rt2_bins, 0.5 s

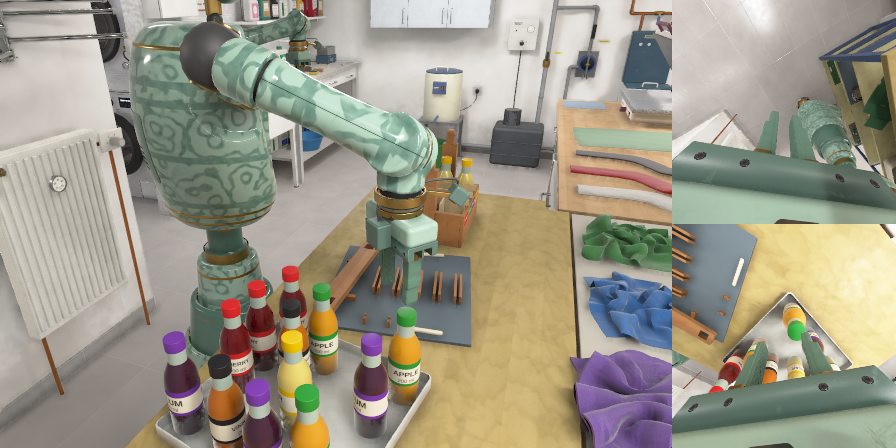R 134 -720 1061, 3 1 -100, 6 -100 -1, 47. L 414 494 1160, 0 0 -100, 3 -100 0, 16. Base. Camera -180 -1239 1440, 35 84 -42, 92 -39 -2

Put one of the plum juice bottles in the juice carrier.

0 78 87 127 126 135 115 145 128 128 128 128 128 128 217 128 128 128
